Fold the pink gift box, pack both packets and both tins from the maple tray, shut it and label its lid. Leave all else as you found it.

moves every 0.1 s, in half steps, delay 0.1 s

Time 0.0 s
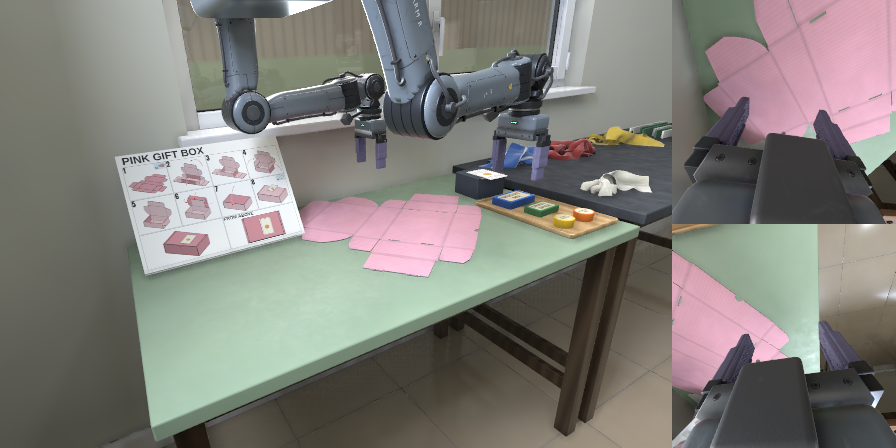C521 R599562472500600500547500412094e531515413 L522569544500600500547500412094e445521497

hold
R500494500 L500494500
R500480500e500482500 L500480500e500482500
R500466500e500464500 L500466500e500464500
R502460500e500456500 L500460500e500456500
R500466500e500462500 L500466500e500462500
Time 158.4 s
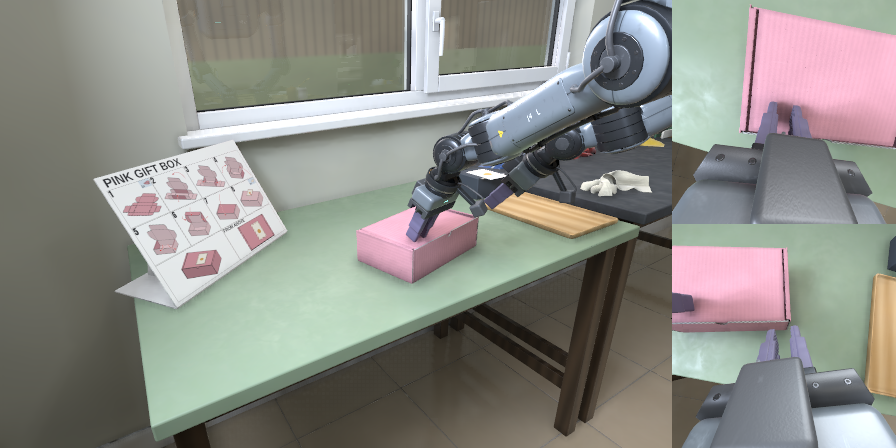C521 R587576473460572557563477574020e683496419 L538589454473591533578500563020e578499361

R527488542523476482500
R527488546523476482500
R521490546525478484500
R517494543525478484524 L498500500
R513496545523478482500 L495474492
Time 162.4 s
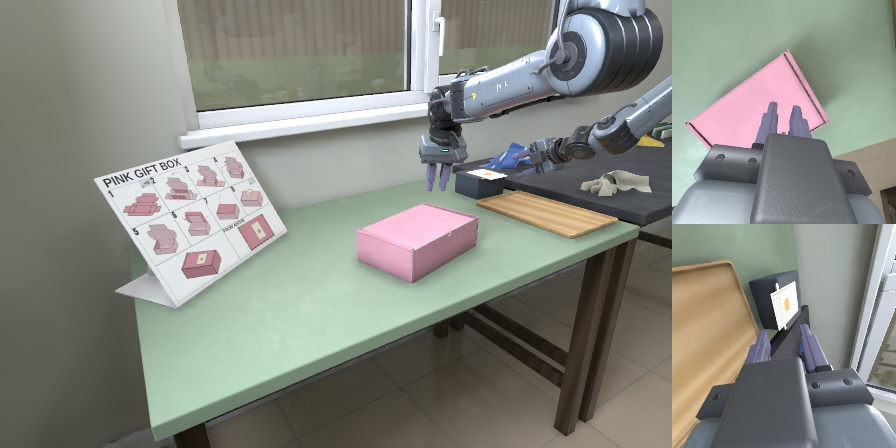C521 R635580554463546581480411541044e705495469 L557572486497595532600504496020e579499383

R470532552
R479520545
R481508541
R488504525
hold
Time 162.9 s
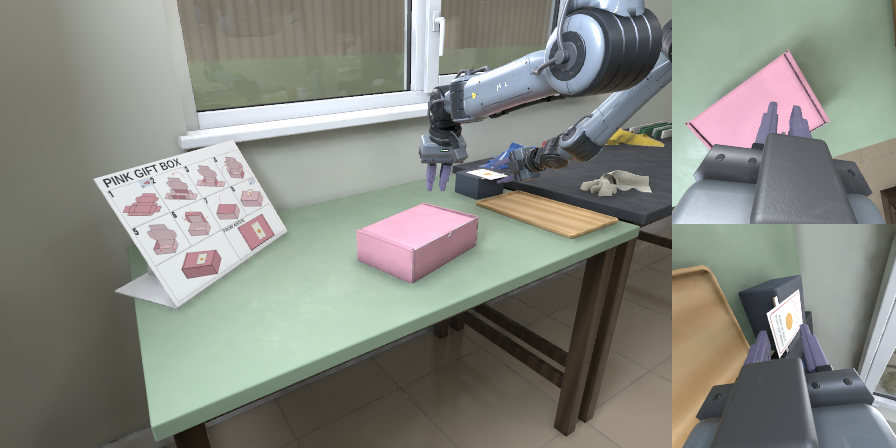C521 R627588569463545581482411541044e681495479 L556571487497595532600504496020e579499383

hold
R502500500500500498460
R500498500500500500460
R500498500500500500460
hold
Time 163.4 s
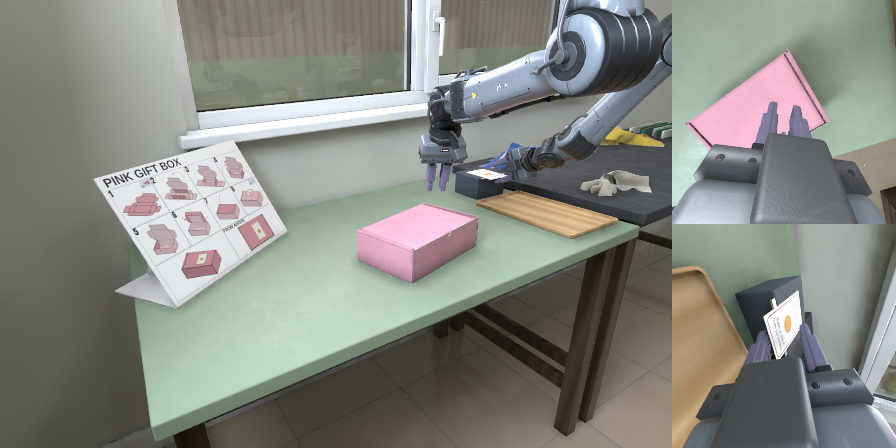C521 R627588569463545581482411542044e682495479 L556572487497595532600504496020e579499383

hold
R498500500500500500471
hold
R500500500
hold
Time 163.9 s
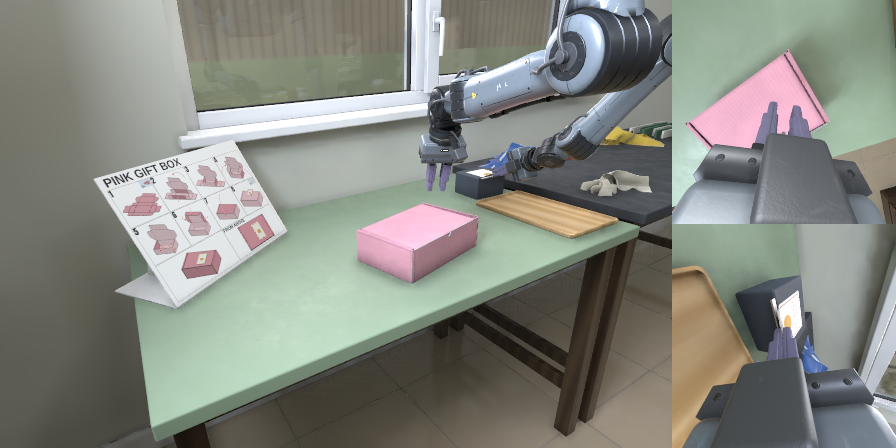C521 R627588569463546581481411542000e682495479 L556572487497595532600504496020e579499383

hold
R500498502 L500500500500502500508
R498480506 L502500506500514500500
R495460510 L505500512500526498500
R495446512 L507500517500530498500
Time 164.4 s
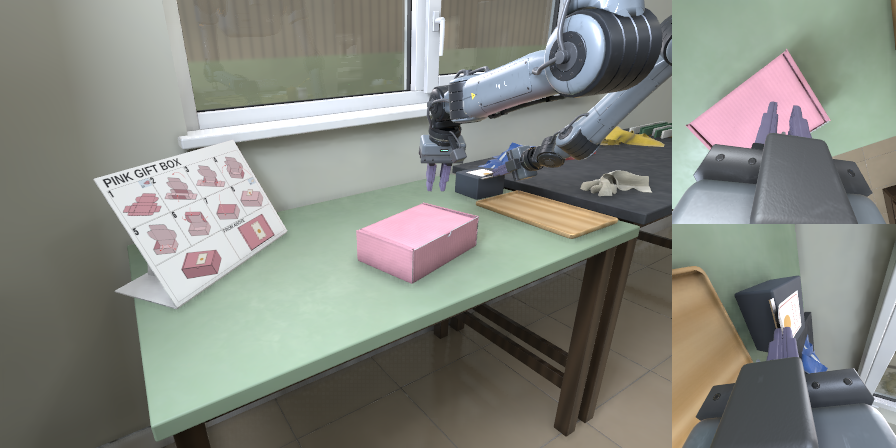C521 R626585569463546581481411542000e687495478 L557572487500595532599504489022e579499385

R498440506 L505500514500532498500
R503438490 L505500512500532498500
R508436476 L505500512500532498500
R513442451 L505500512500532498500
R511454427 L505500512500532498500
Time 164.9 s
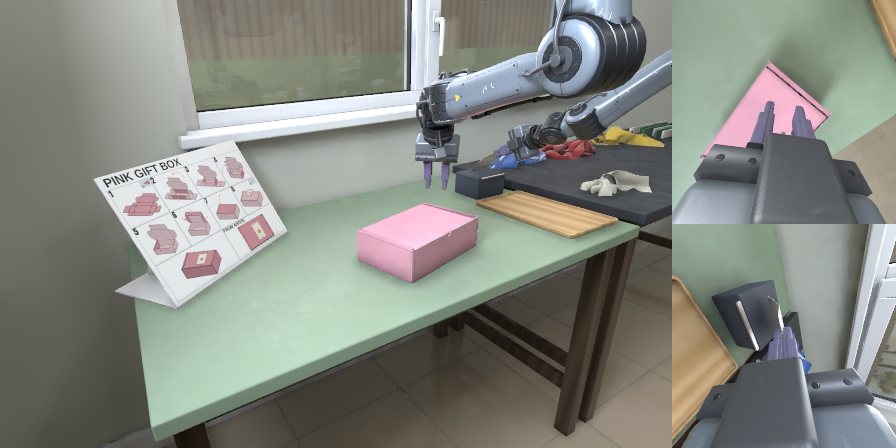C521 R627570568463546581481411542000e702493477 L558572491510595531593503462028e579500391

R492476407 L505500512500532498500
R469492402 L503500512500530500500
R453502399 L503498512500530500500
R453506401 L503500512498532498500
R455506401 L505500512498532498500
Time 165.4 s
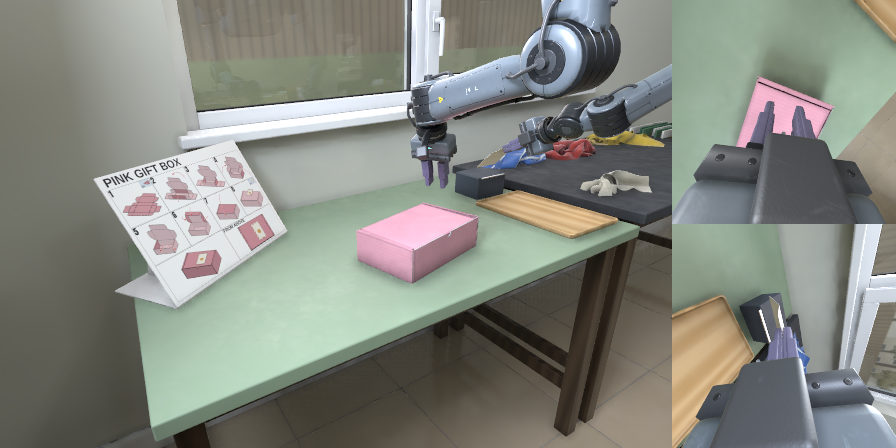C521 R621564541463546581481411542000e708495462 L560572495520594526575502434028e577500402

R453504401e469514456 L505498514500532498500
R453506399 L505500510500532498500
R455506401 L503500512500532498500
R455506399500498500500 L503500512500532498500
R456506407 L503500510500528498500
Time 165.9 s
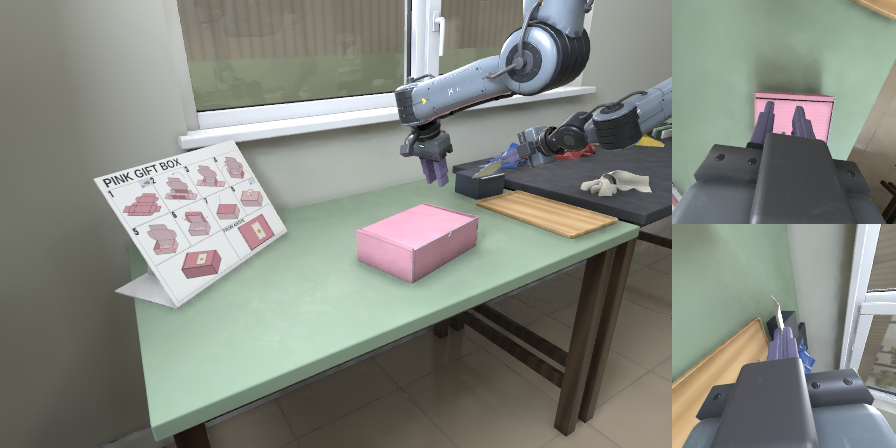C521 R610565516463546581481411542000e700498451 L561571498528594519554500416028e574499411

R474502444 L504500506500518500500
R491500481
L502500502
hold
hold
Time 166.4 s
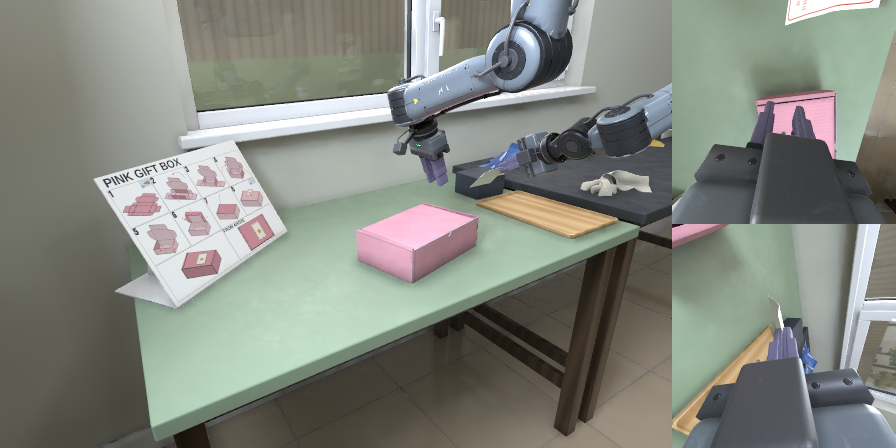C521 R604566503463546581481411541000e695499444 L562571499531594514542500409028e571498415

hold
hold
L498500498
hold
hold
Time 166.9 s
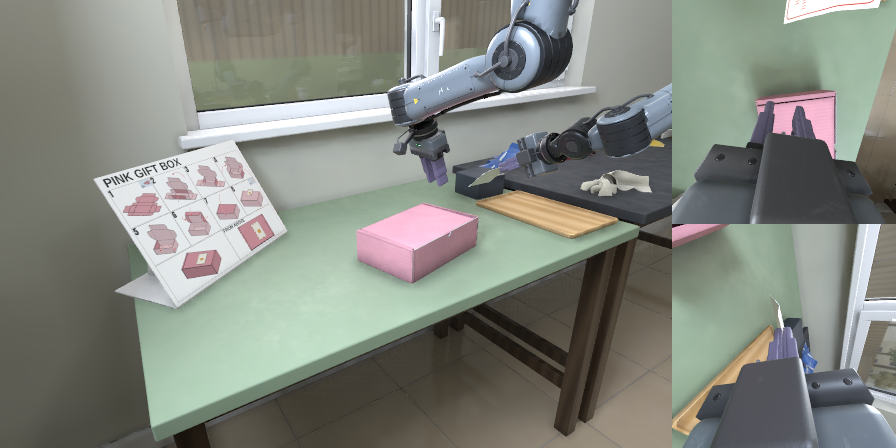C521 R604566504463546581481411541000e695499444 L561571499531594514542500409028e571498415

hold
B499504504
B497515515
B494530531
B490543544
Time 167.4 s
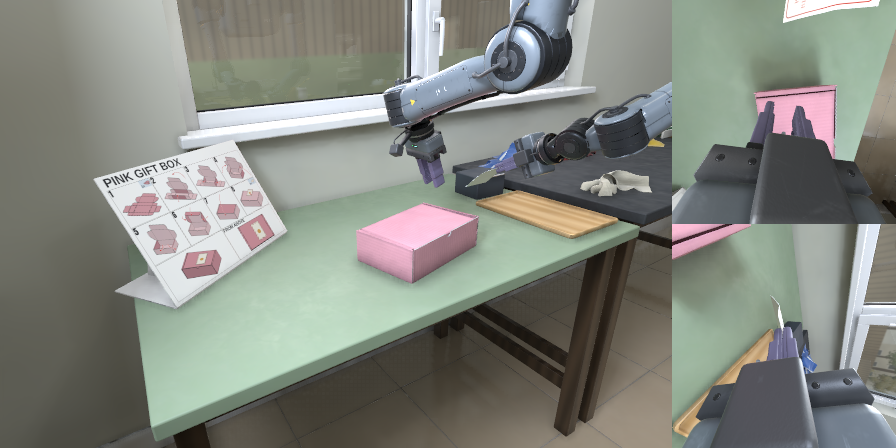C521 R595566499459546579478411540000e689499443 L553571492530594516546500411028e566498409

B488551553
B487554556
B488552554
B490545546
B493532534
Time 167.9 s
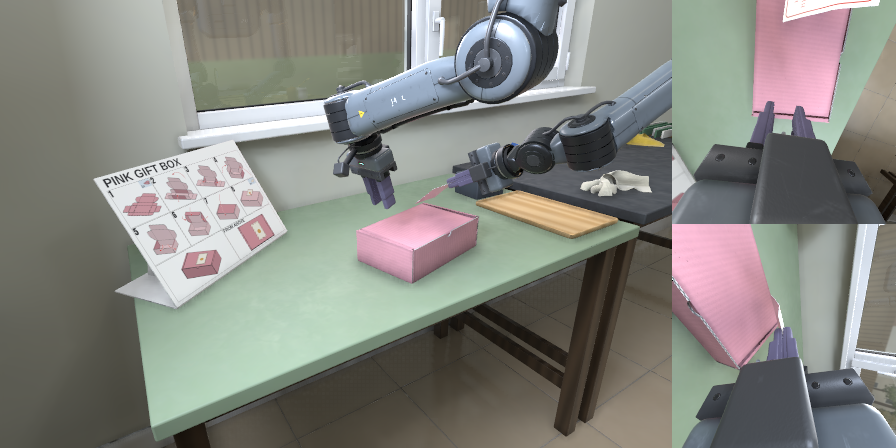C521 R560566473445546570472411536000e665499437 L519571459527594521561500421028e550498383

B496517519
R506500506
hold
hold
hold
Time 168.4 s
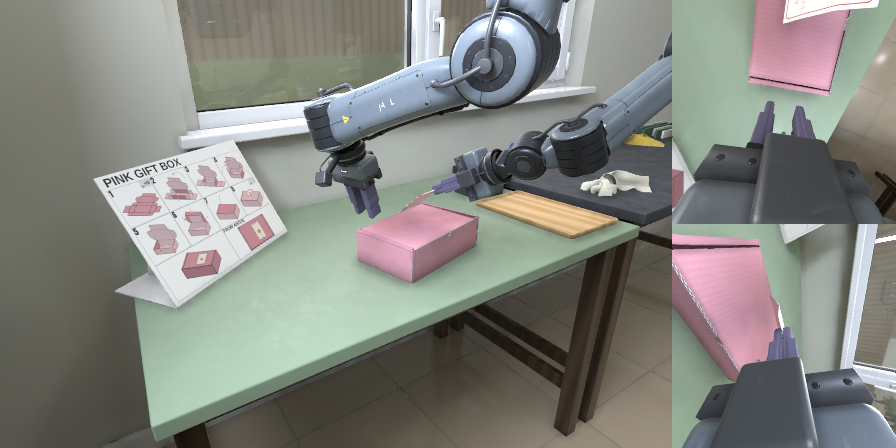C521 R552566466442546567470411535000e656499434 L513571450526594523565500424028e545498372

hold
hold
hold
R483528517 L523506522
R470554530500498500500 L545512543
R481556521 L553514554
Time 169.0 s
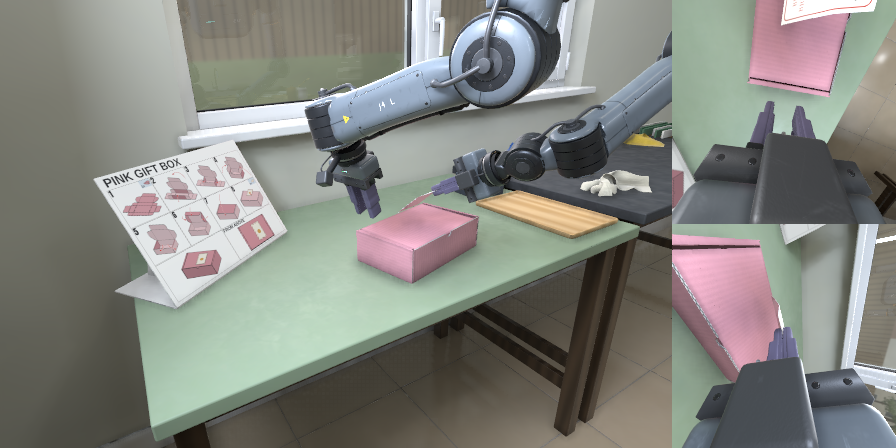C521 R550570468442546567470411535000e651500434 L516573453526594522565500424028e545498373

R502550496500500500500 L551516552500498500500
R511546485 L553516550
R511542487 L553514552
R509538491 L551512554
R509534491 L551516552
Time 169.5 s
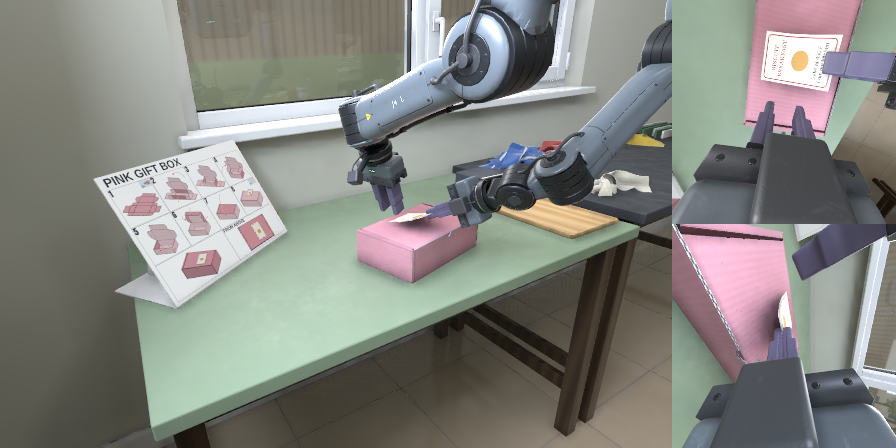C521 R550583468441545567470411534000e643500430 L530577467526594522566500425028e544497378

R505520492 L551532548
R502508496 L549548543
L530552526
L509544509
R500498500 L500526498
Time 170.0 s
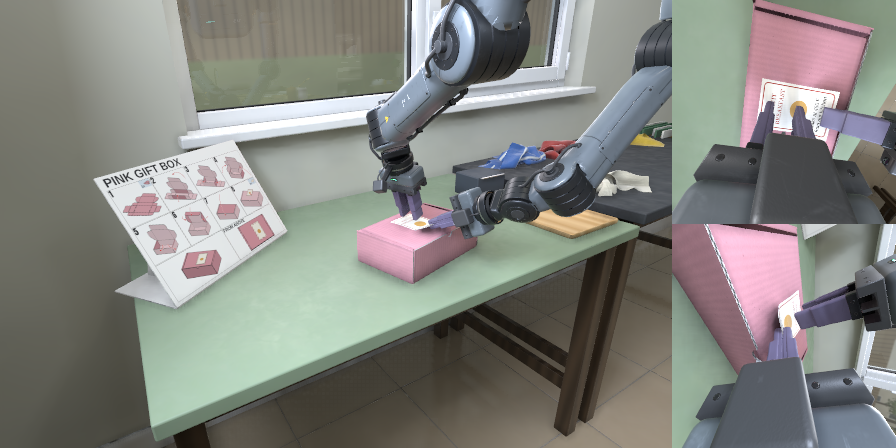C521 R551587466441545567470411534000e640500429 L541587478526594522566500425028e541492389

R500496500500500500512
R500496500 L500514496
hold
hold
R504498494
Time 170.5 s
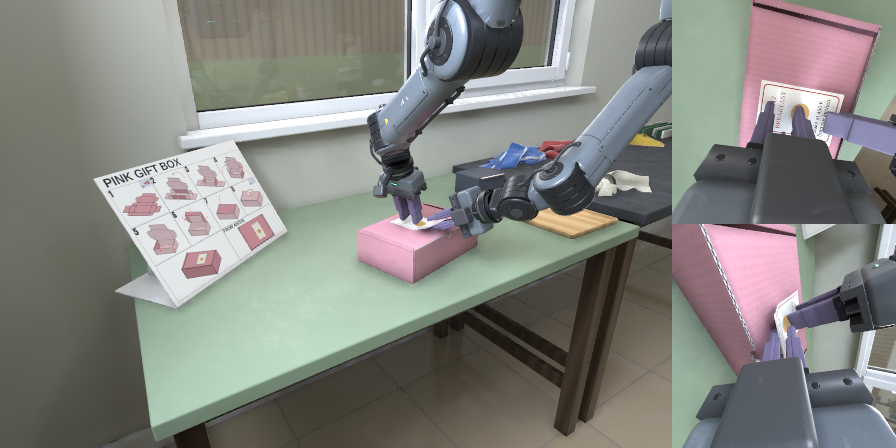C521 R550586467441545567470411534012e641500429 L541588478525594522566500425028e541492389

R519496479
R536492466500500500540
R552480467500500500540
R566470476500500500535
R581464485
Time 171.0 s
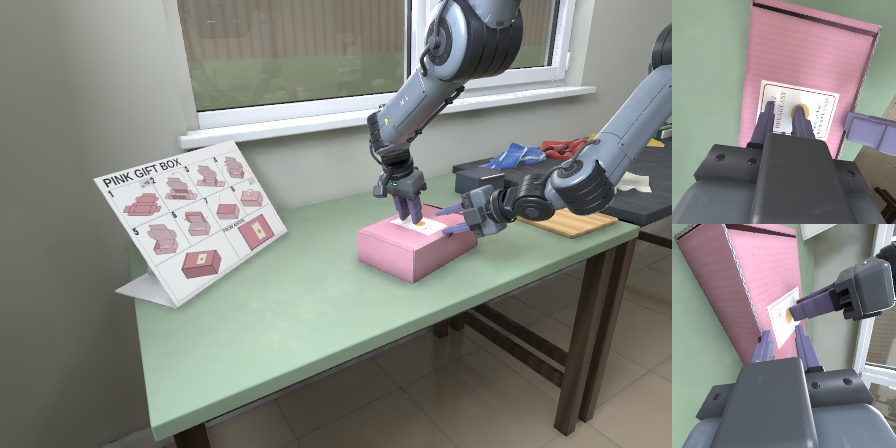C521 R557582461441544567471410534046e653499428 L541588478526594522566500425028e541492390

R579460489
R542470497500500500500
hold
hold
hold
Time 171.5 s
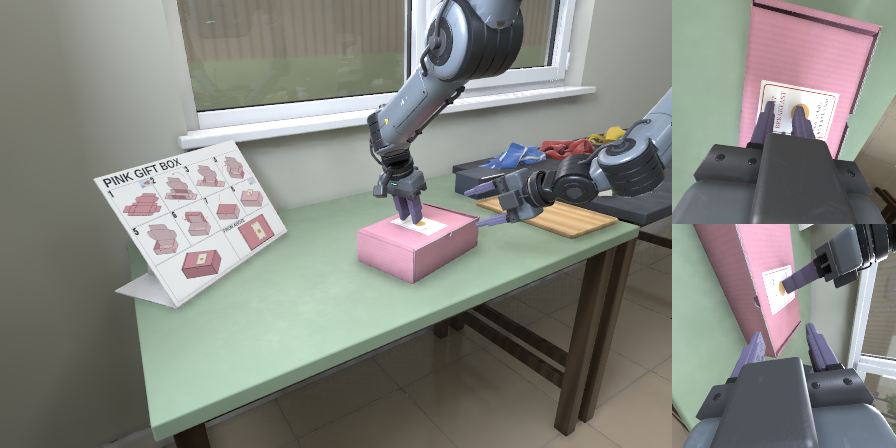C521 R571576459441545567470411534060e665497430 L541588478525594522566500425028e541493389

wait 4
R502500500
hold
hold
hold
R519486509 L520500475
R537474519 L535490456
R547470519e550482533 L539500461500500498500
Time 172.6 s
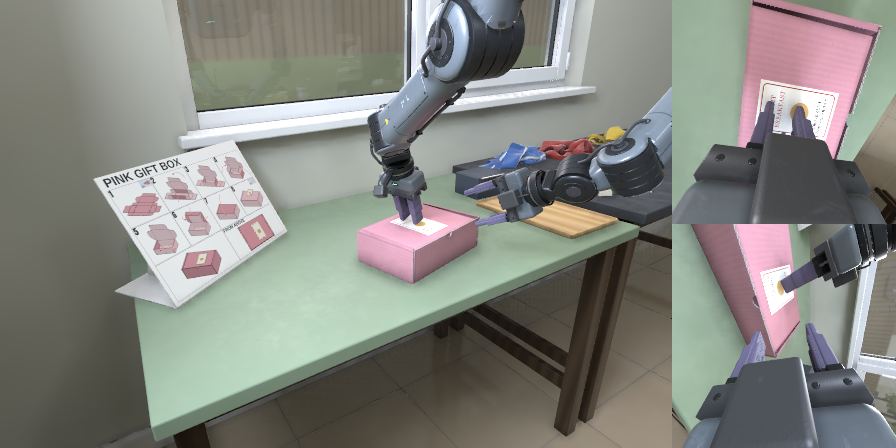C521 R573574461441545567470411534060e670496432 L543587474525594522566500425028e545496383

R541470523 L519518479
R536468526 L503518492
R539472521 L500508494
R527484510 L498484494e513506487
L495456488498500500532e522508475
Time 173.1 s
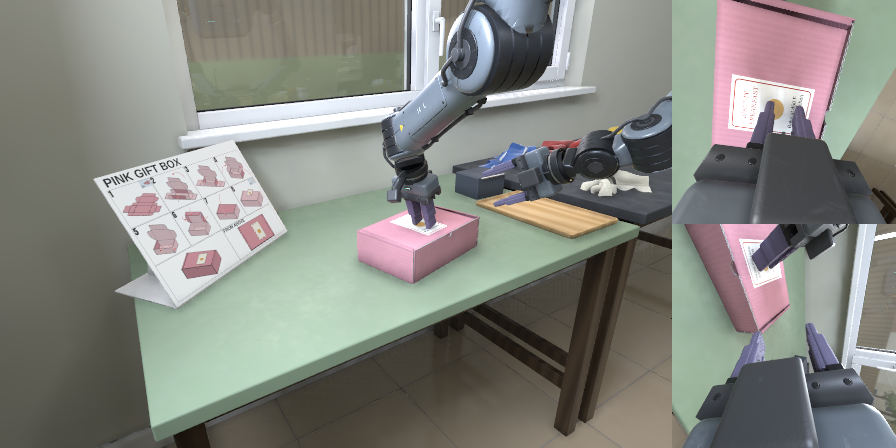C521 R585566466441546567470411534060e682491439 L547588470526594523566500425028e547497379

L480434475e525510460
L463428457
L454428445
L456432445
L470460464
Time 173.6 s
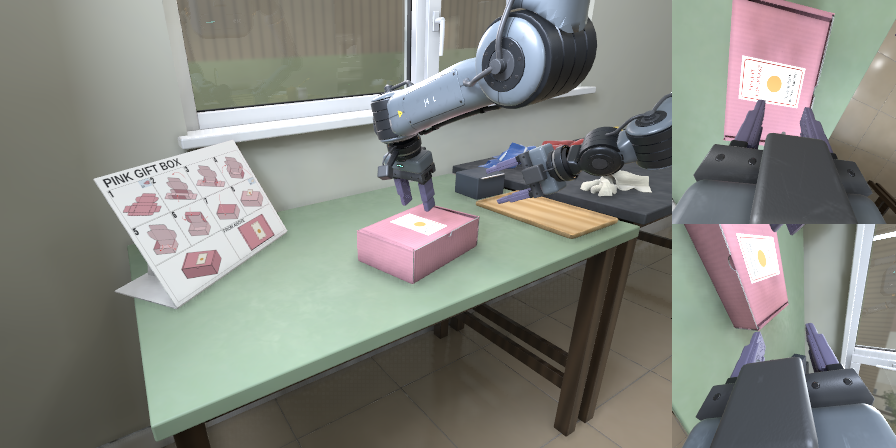C521 R585566466441545567470411534060e682491439 L539570460525594523566500425060e556499369

hold
hold
hold
L500498500
hold
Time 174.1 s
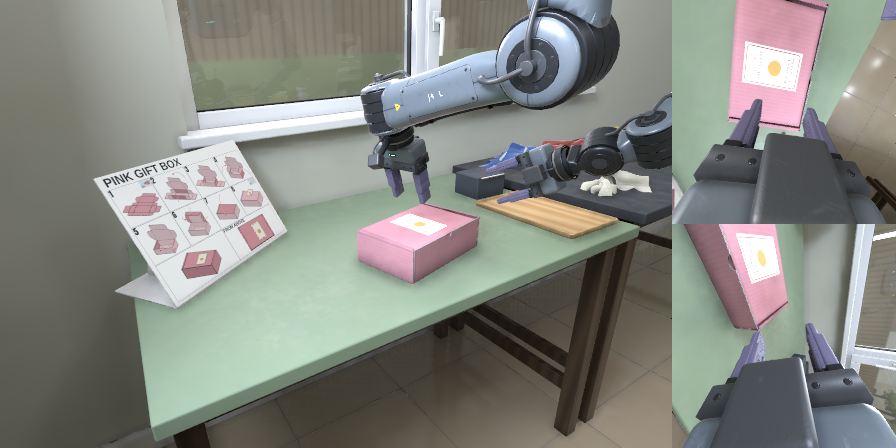C521 R585566466441545567470411534060e682491439 L537567457526594522566500425060e558499369

L499502490502492500466
L498508472502478500500
L497510458502466500500
L495510456504464500500
L495508458506464500500
